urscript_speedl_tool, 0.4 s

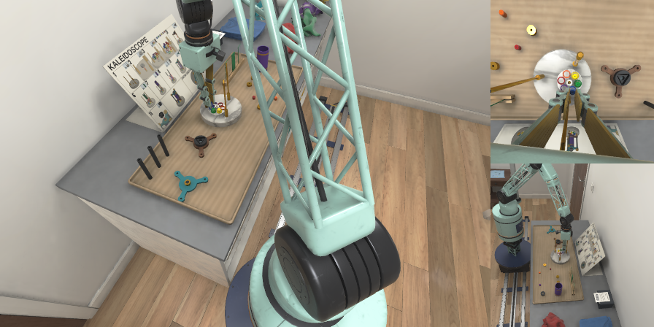R -147 625 757, 0 100 1, -51 1 -86, 14. Base. Camera 718, 0 82 57, 100 0 0

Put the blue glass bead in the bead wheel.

speedl(in_tool([-0.001, -0.002, 0.027, 0.00, 0.00, 0.00]), a=5)
rq_move(240)
set_base([0.000, 0.000, 0.000])
